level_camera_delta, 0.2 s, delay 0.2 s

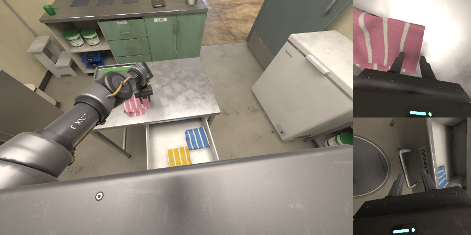R 69 753 12, -35 71 61, -11 -68 73, 45. L -211 678 518, -5 100 -1, 94 6 33, 42. Base. Head -7 60. Camera 1535, 0 87 50, 100 0 0

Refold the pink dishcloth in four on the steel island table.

L497502499500500500482 B500500500
